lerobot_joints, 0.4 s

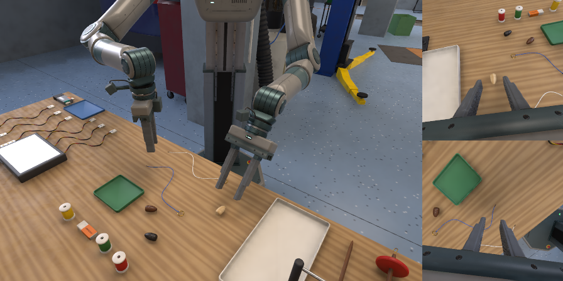R joints 52 34 -58 86 -121 95 131, 651 -256 96, 0 0 -100, -100 -1 0, 35. L joints 47 5 -44 58 -141 55 -10, 816 -20 64, 46 -40 -79, -65 -76 0, 51. Torso joints 894. Camera 1314 -65 575, -82 0 -57, -1 100 0
{"right_j1.pos": 52.0, "right_j2.pos": 34.0, "right_j3.pos": -57.7, "right_j4.pos": 85.5, "right_j5.pos": -121.5, "right_j6.pos": 94.9, "right_j7.pos": 130.6, "right_grip.pos": 27, "left_j1.pos": 46.5, "left_j2.pos": 4.9, "left_j3.pos": -43.8, "left_j4.pos": 58.3, "left_j5.pos": -141.1, "left_j6.pos": 55.2, "left_j7.pos": -9.7, "left_grip.pos": 40, "t1.pos": 894.0}

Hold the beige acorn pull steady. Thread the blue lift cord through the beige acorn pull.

{"right_j1.pos": 50.6, "right_j2.pos": 33.0, "right_j3.pos": -58.6, "right_j4.pos": 82.7, "right_j5.pos": -123.1, "right_j6.pos": 92.3, "right_j7.pos": 129.4, "right_grip.pos": 17, "left_j1.pos": 47.9, "left_j2.pos": 2.0, "left_j3.pos": -44.1, "left_j4.pos": 50.0, "left_j5.pos": -139.8, "left_j6.pos": 50.3, "left_j7.pos": -13.6, "left_grip.pos": 31, "t1.pos": 894.0}
